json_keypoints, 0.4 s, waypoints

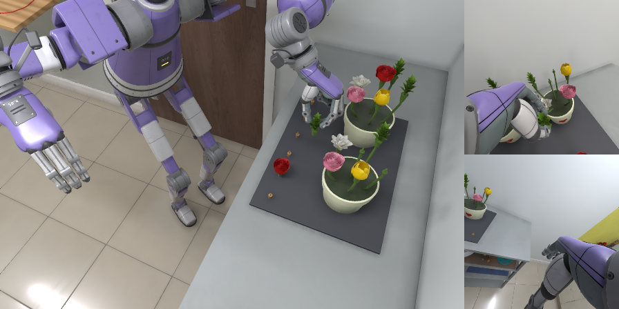R 390 -392 1196, 0 0 -100, 100 0 0, 96, tips 15 -12 123, 21 106 124, 4 106 125, -13 107 122. L 566 100 1062, 12 -21 -97, -86 -50 1, 19, tips 15 -27 124, 24 -61 125, 6 -62 125, -10 -43 56. Base. Camera 863 -381 1666, -48 36 -80, 65 76 -5
{"right": {"points": [389.5, -392.3, 1316.4, 331.5, -392.4, 1196.4, 447.5, -392.4, 1196.5], "thumb": [15.0, -12.0, 123.1], "index": [21.1, 105.6, 124.2], "middle": [4.0, 106.3, 125.3], "ring": [-12.5, 106.7, 121.6]}, "left": {"points": [552.1, 125.6, 1178.6, 549.3, 90.1, 1062.3, 583.2, 110.0, 1062.1], "thumb": [14.8, -27.3, 124.0], "index": [23.8, -61.0, 125.4], "middle": [5.9, -62.3, 124.7], "ring": [-10.0, -42.5, 56.2]}, "base": [0.0, 0.0, 0.000]}

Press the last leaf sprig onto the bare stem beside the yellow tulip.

{"right": {"points": [389.6, -392.5, 1316.4, 331.6, -392.5, 1196.4, 447.6, -392.5, 1196.4]}, "left": {"points": [631.5, 126.1, 1244.1, 635.4, 94.4, 1127.8, 656.6, 106.8, 1127.7], "thumb": [16.9, -39.2, 121.0], "index": [22.7, -53.9, 123.3], "middle": [5.7, -58.8, 123.3], "ring": [-10.0, -43.5, 55.2]}, "base": [-0.1, 0.1, 0.000]}
